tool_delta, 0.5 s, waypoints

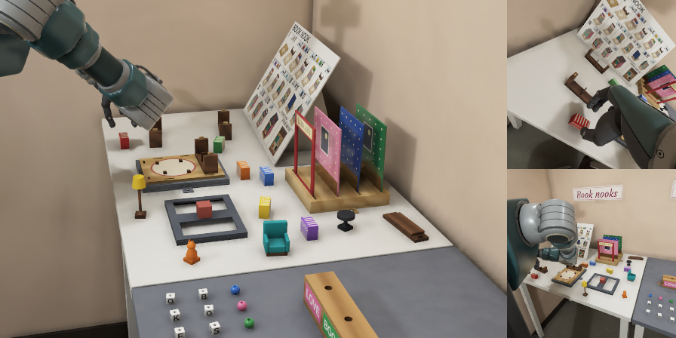R -326 595 1659, 0 100 0, 96 0 27, 40, tips 15 20 124, 23 74 126, 6 75 125, -10 40 66, -21 39 60. Base. Camera 1462, 0 40 92, 100 -1 0

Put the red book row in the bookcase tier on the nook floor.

R500498541500500502501t500500500i500500500m500500500r500500500l500500500 B500500500
